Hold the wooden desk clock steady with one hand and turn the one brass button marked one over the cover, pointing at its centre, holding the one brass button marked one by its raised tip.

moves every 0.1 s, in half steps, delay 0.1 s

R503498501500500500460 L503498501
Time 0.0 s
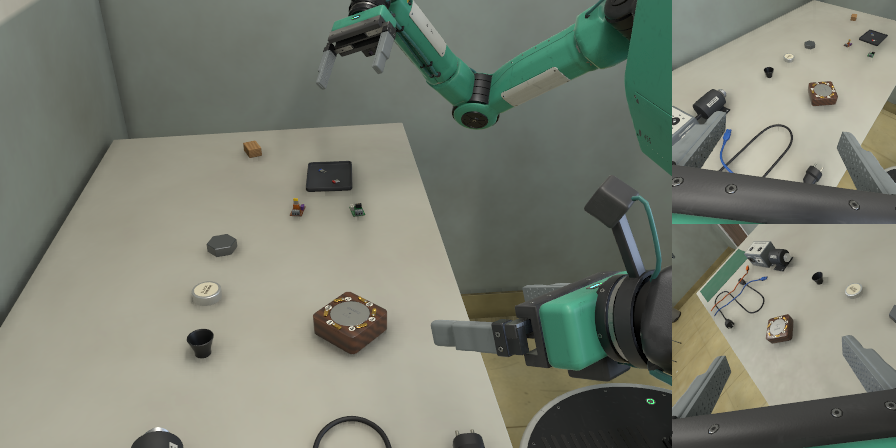C530 R500592533473552419420536549110e572631605 L528594372441545566579516560110e640618336

R499504487503508501460 L500504511
R494512468508518499460 L499514527499498498500
R490524443515532495460 L496526545500496496500
R487532421522544495460e466496463 L494536562502494495500
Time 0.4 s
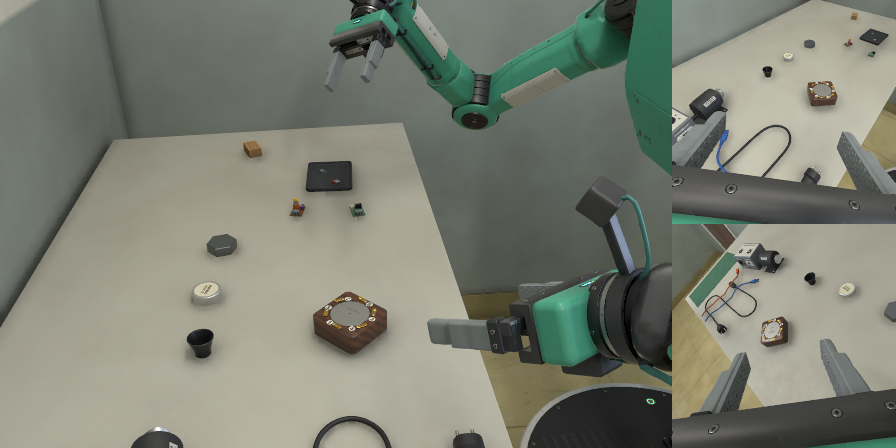C530 R499595526464557426428534561048e570631603 L527597377440547565578515561110e640619336

R486540410523548492466e453498442 L491544569502494495500
R485542408522550490500e443496427 L489548573500494496500
R486546410520552487500e441494410 L488552576500494496500
R489546411520552485500e439486402 L487552578502494495500
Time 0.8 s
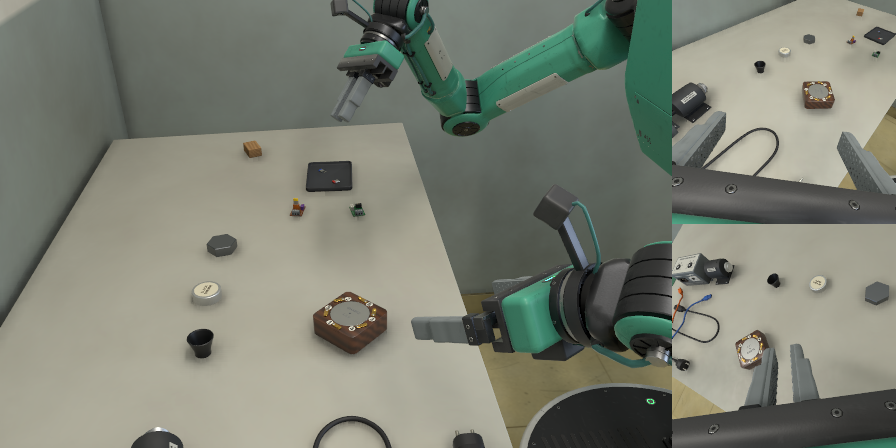C530 R495604507447571453458526587014e559630589 L524608392439548563576511564110e639623338

R491548410519552483500e435464413 L487554578502494495500
R493552409518552481500e433442423 L485558579502494495500
R494554413515552480500e436432419 L483560580500494496500
R496556412513552479500e441430412 L480564583499494494500
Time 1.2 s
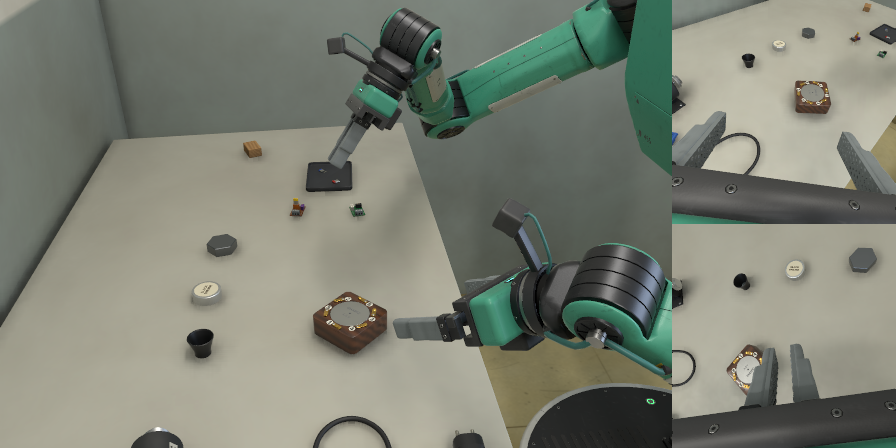C530 R493616488446582484496517599014e545620571 L520621408439550561573507568110e634630343

R495560410509552476500e449430405 L478564584502494495500
R496562408507552475500e457426399 L478566584502494495500
R499564409505550476500e466424395 L476570585502494495500
R501566408502550475500e479430389 L475572588502494495500
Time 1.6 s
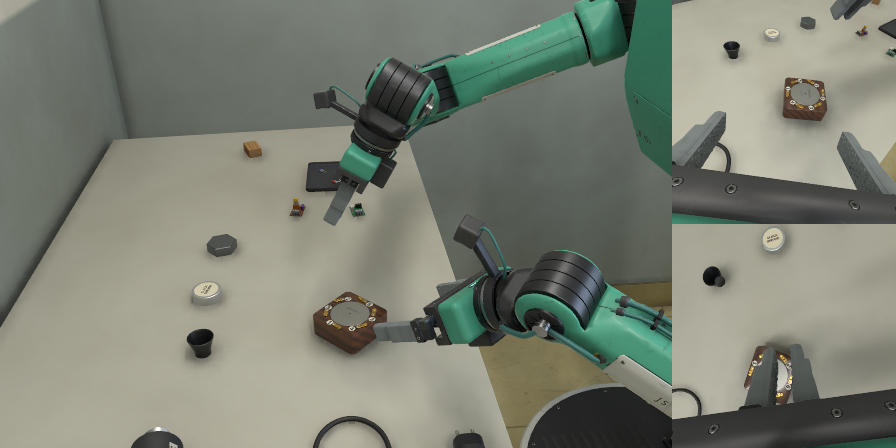C530 R491629468459591508535508593014e536605550 L515635426438552559571503571110e626641354

R501562414498548477500e493446390 L476570583500496496500e470568585
R501554423496542480500e507474396 L479560571500496496500e479576601
R501544438495534483500 L484550557500496496500e488572602
R503532453494524487500 L488536542e495554588
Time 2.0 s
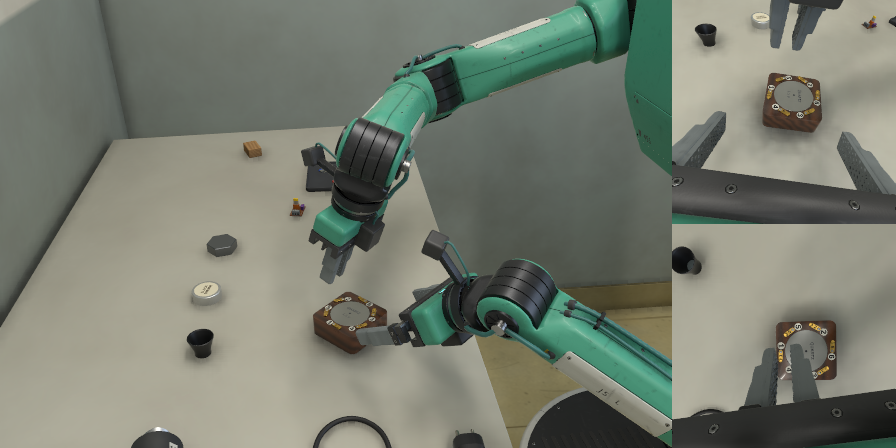C530 R491641452477595518563500578014e536598528 L510649441439554558569500573110e622656373

R503520472495514493500 L492520527499498498500e497532558
R504508489 L498508514500498500500
hold
hold
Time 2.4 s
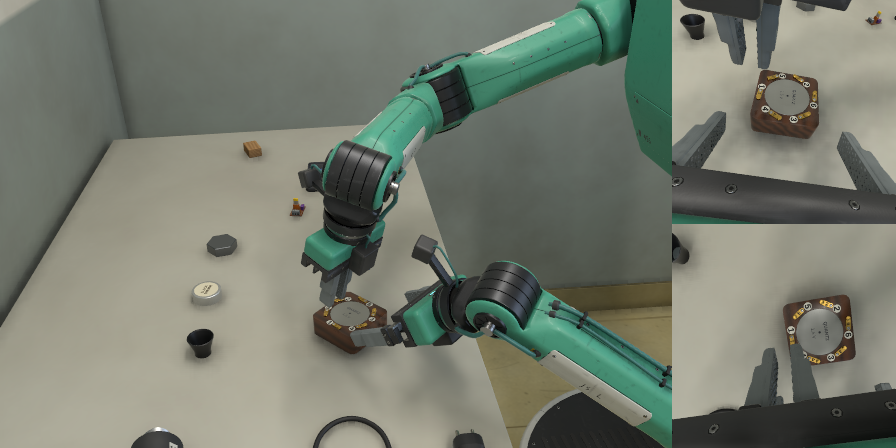C530 R491644448481596518568500573014e538599523 L509652445438554557568500573110e622660381

R501498502499500498500
hold
hold
L503496503
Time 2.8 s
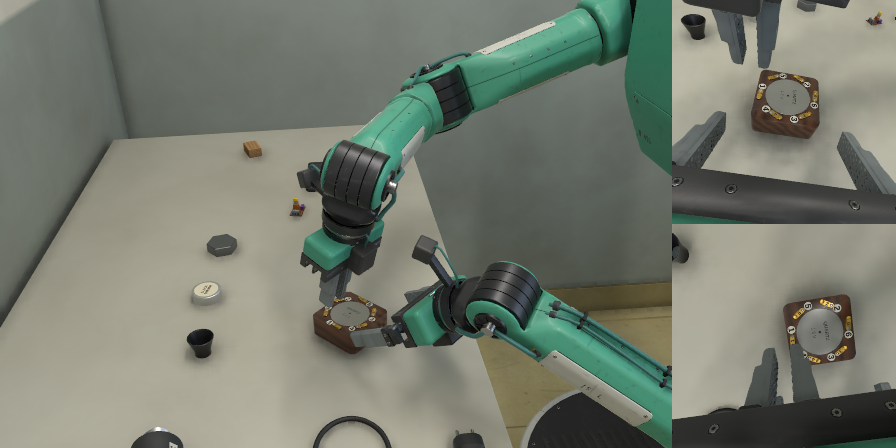C530 R491644448481597518568499573014e538599523 L509652444438554557568500573110e622660381

hold
hold
R503500503 L501500502
R502512505 L493512510503500503500e504516529
R502526510 L485526520508500508500e512530556
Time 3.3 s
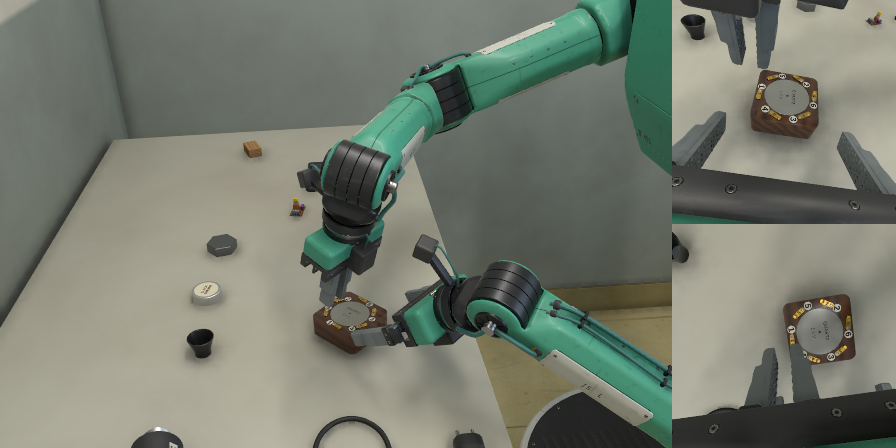C530 R491644448481597518568500573014e538599523 L509652444438554557568500573110e622661383

R504536514500502500500 L478536529509498511500e513528558
R504536514 L476538530509498511500e511518543
R504532509499502503500 L476532526509498509500
R502528505 L479526522508500508500
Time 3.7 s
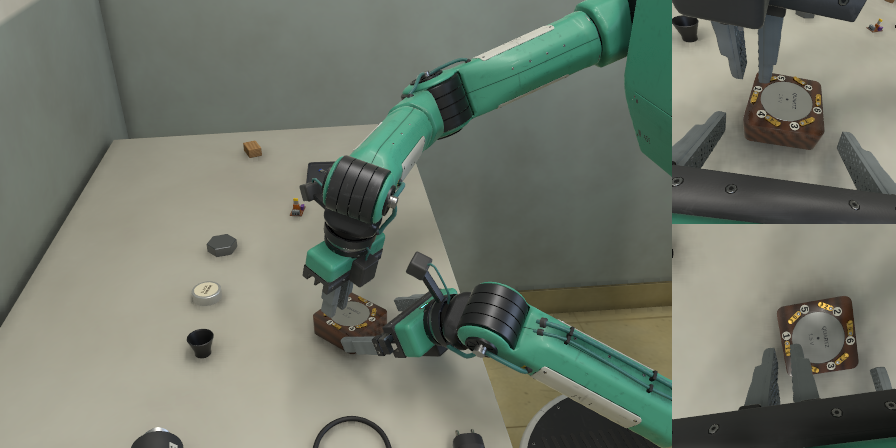C530 R491652450482597518569500573014e539603526 L504660450434546560567500574110e625666393

R502520504500502500500 L484518518
R501512502 L489514516501500502500
R503504501 L495506509
hold
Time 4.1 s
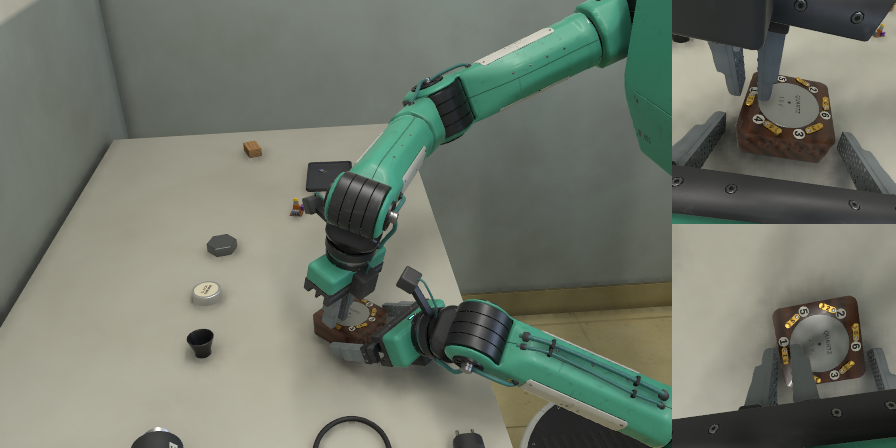C530 R491656450481597518569500572014e539605525 L501664453433542561567499574110e624666395

L501496502
L501498502500500500460
L501498502500500500460
L501498502500500500460
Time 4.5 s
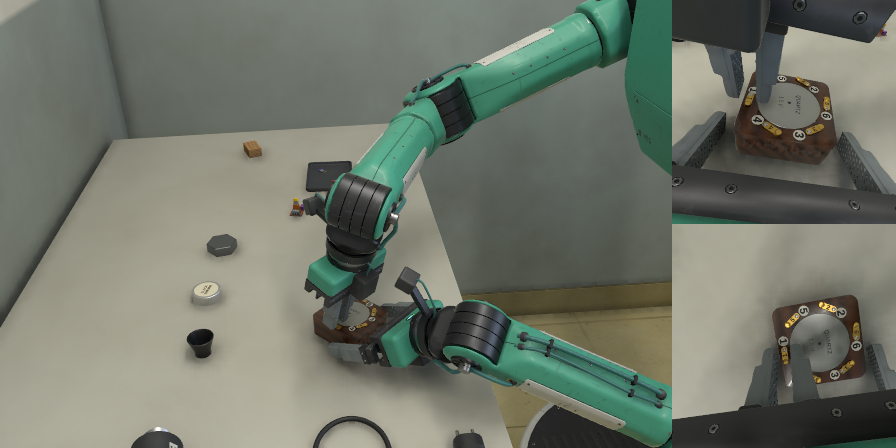C530 R492656450481597518569500572014e539605525 L500664453433542561567499574097e624666395

L501498502500500500460
L503498501498500501490
L503498501498500501490
L503498501500500500490
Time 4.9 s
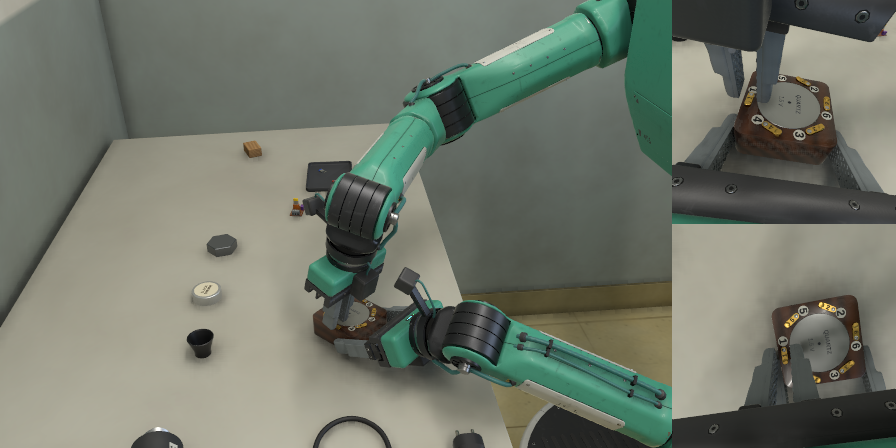C530 R491656450481597518569500572014e539605525 L500664453433543561567500574085e624666395

hold
hold
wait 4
R504496505
hold
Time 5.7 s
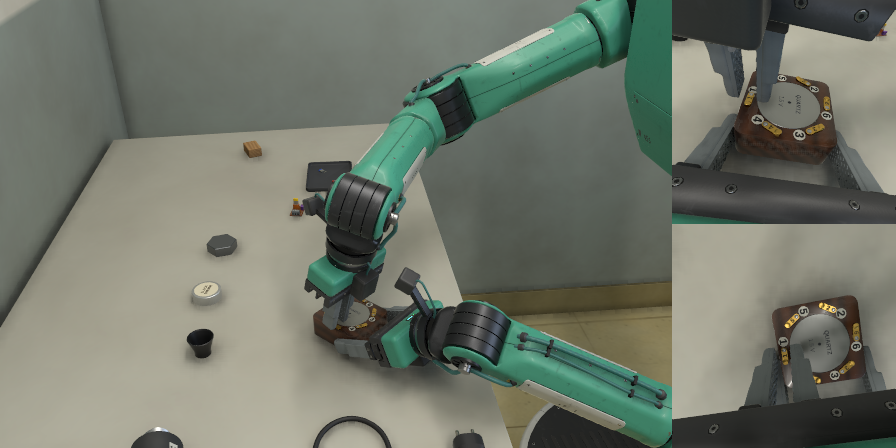C530 R492656450481597518569500572014e539605525 L500664453433542561567499574085e624666395

hold
hold
R501502502
R501506502
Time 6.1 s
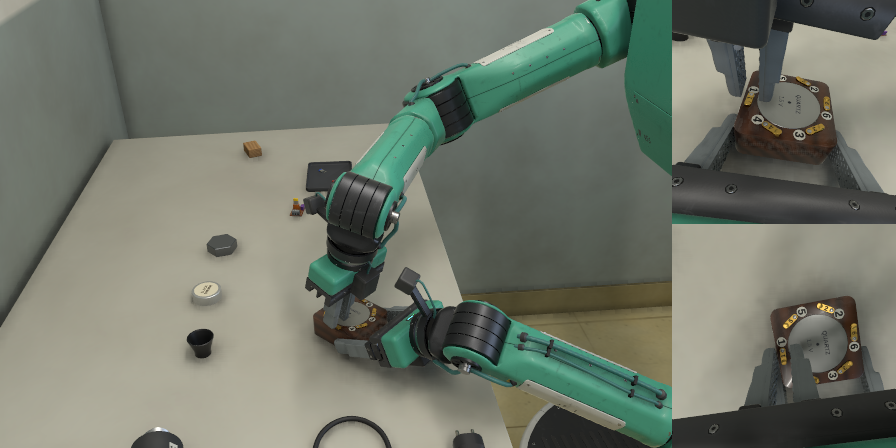C530 R492656451481597518569500572014e539605526 L500664453433542561567499574085e624666395

R501506502
R503504501
R503504501
R503504501
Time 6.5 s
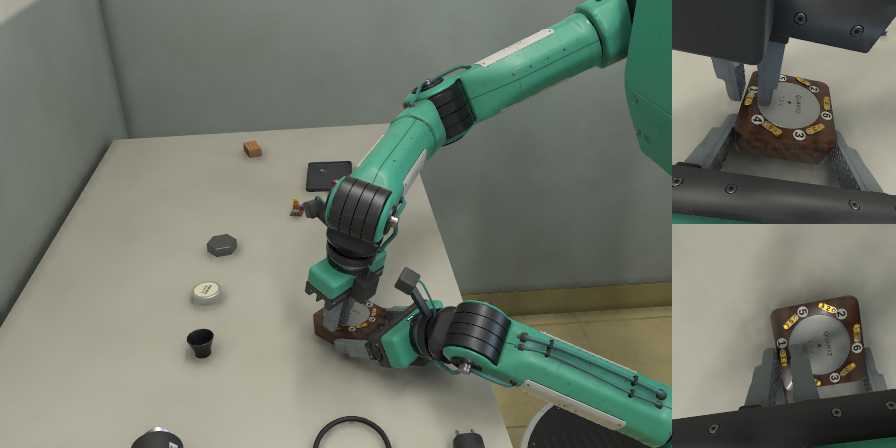C530 R492658451481597518569500572014e540606525 L500664453433542561567499574085e624666395

R501498502
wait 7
R503498501498500501493
hold
R502498504500500500500
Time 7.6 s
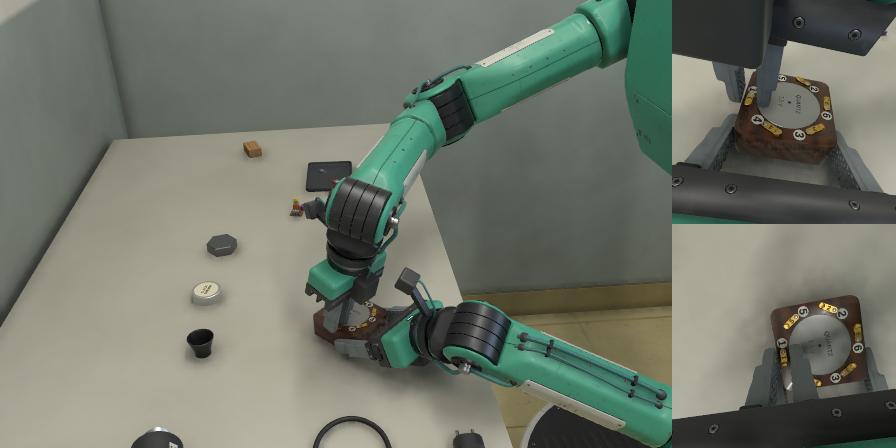C530 R492658450481597518569500572006e540606526 L501664453433542561567499574085e624666395

hold
R502498504500500500497
hold
hold
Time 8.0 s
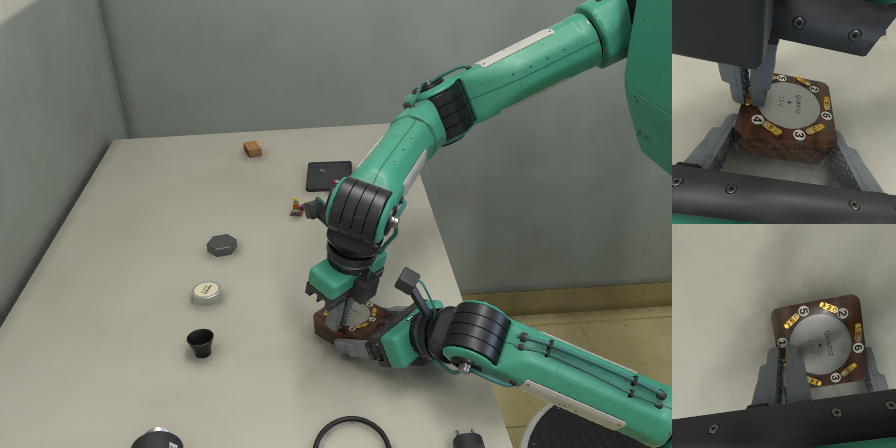C530 R492658451481597518569500572005e540606526 L501664453433542561568499574085e624666395

R501498502500492500507
R502500504500484500500
R502500504500474500500
R503500503500468500500
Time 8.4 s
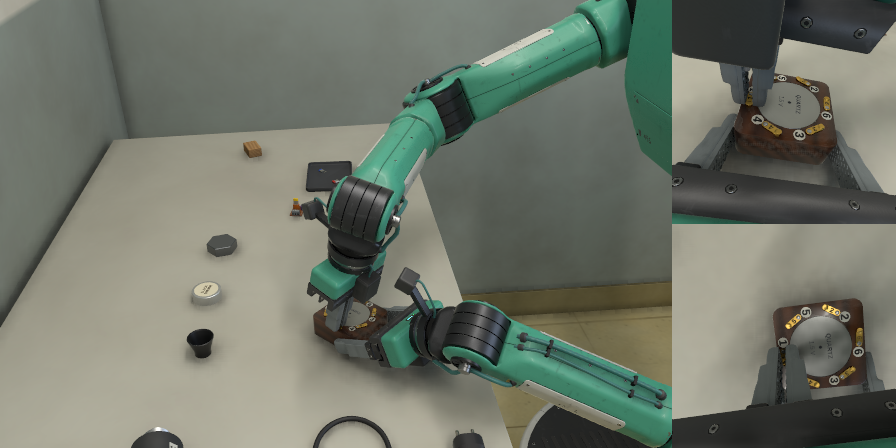C530 R492658451479597516561500579005e539606527 L501664453433542561568499574085e624666395

R502500504500464500500
R502500504500464500500
R502500504500464500500
R502500504501464502500
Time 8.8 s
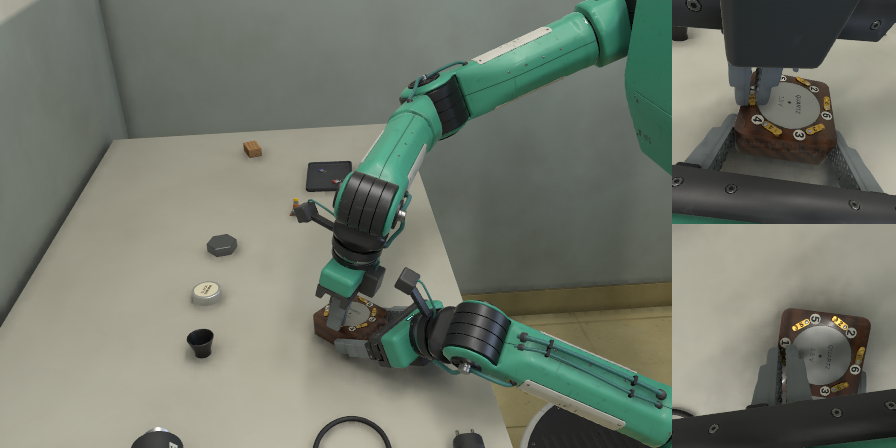C530 R492658451476597510539500592005e538605532 L501664453433542561568499574085e624666395

R502500504501462502500
R502500504500462500500
R502500504500464500500
R502500504500464500500
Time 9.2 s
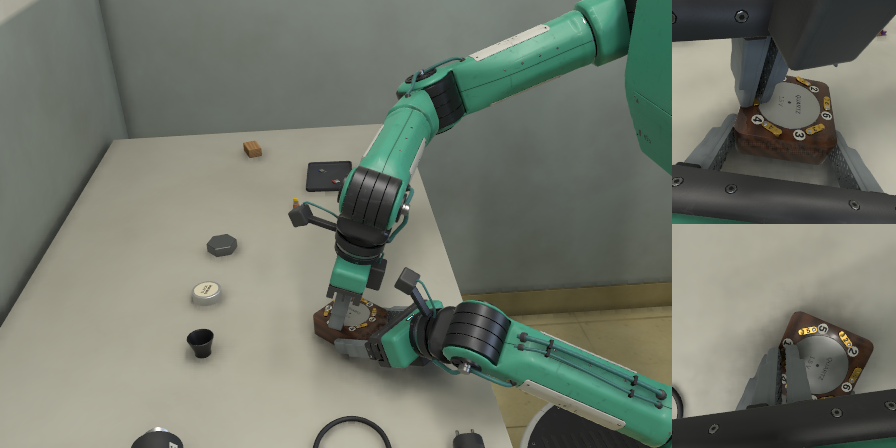C530 R492658451474597503512501599005e537604537 L501664453433542561568499574085e624666395

R502500504500464500500
R502500504502464499500
R502500504502464499500
R502500504500462500500
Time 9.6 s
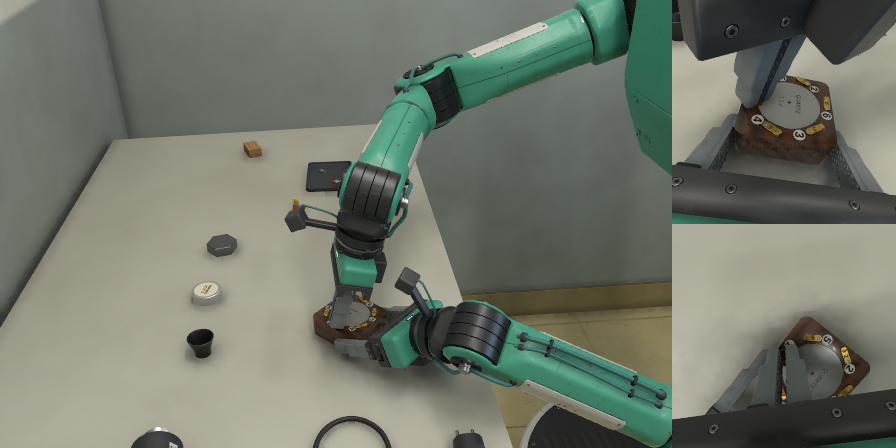C530 R492658451475597496486500599005e536604541 L501664453433542561568499574085e624666395

R502500504500462500500
R502500504500464500500
R502500504501464502500
R502500504501464502500
